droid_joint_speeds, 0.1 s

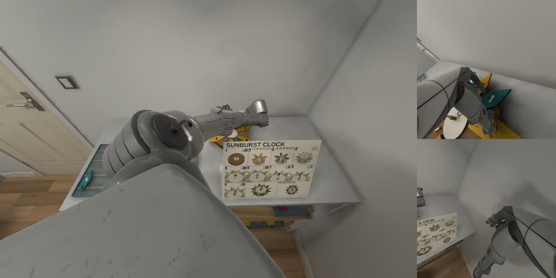R joints 117 48 -65 112 -89 98 -90, 450 3 1464, 0 0 -100, 100 0 0, 104, tips 9 -10 133, 25 112 135, 7 113 135, -11 113 131. L joints 45 37 -52 34 35 -81 130, 658 603 889, 8 3 -100, 45 -89 1, 29, tips 15 -19 122, 17 -81 124, 7 -48 69, -11 -46 62. Torso joints 924. Base. Head 59 50. Camera 98 68 1618, 33 55 -76, 85 -52 0

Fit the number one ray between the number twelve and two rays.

[0.00, 0.01, 0.00, 0.00, 0.00, 0.00, -0.01, 0.00, 0.000, 0.000, 0.000, 0.000, 0.000, 0.000, 0.000, 0.000, 0.000, 0.000, 0.000, 0.000, -0.06, 0.20, 0.05, 0.44, 0.01, -0.25, 0.09, 0.73, 0.000, -0.024, 0.005, 0.002, 0.013, 0.004, 0.000, 0.000, 0.026, 0.000, 0.005, 0.021, -0.002, 0.000, 0.000, 0.00, 0.00, 0.00]
